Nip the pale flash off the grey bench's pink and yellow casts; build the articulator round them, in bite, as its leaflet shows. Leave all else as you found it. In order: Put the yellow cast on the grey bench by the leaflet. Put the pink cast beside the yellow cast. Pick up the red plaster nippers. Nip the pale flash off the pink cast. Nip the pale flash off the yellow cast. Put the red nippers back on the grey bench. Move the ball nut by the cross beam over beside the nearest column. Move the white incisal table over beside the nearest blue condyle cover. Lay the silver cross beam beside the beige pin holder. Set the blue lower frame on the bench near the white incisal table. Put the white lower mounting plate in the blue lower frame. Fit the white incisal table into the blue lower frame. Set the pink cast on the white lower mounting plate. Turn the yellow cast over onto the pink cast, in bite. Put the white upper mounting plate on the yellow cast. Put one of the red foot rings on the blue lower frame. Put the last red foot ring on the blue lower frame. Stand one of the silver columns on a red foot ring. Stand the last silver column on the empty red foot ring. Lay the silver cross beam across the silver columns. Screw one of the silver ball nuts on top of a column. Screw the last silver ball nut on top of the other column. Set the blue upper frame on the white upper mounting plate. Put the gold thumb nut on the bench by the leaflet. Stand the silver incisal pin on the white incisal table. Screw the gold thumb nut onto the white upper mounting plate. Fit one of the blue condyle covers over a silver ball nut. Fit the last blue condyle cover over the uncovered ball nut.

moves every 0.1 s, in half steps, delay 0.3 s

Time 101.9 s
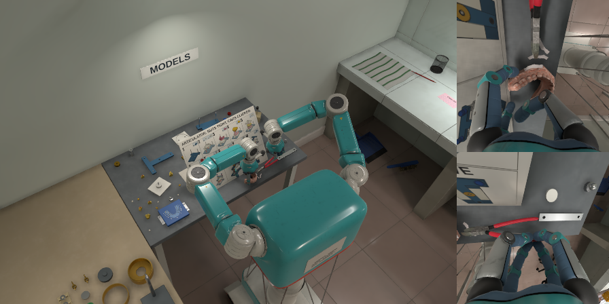C550 R571847539518597514598484488005t500491621i510500622m500509623r492500622e628770542 L539859514508600500599492488019t500477585i538500624m500444623r462500624e480799465

L501496498500500500500
hold
hold
hold
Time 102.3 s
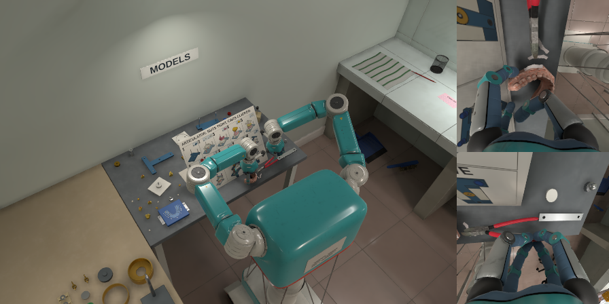C550 R571847539518597514598484488005t500491621i510500622m500509623r492500622e628770542 L539859514508600499599492486019t500477585i538500624m500444623r462500624e480799465

hold
L502496496
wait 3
L504498502500500496500
L509500505499502493500
L509500505
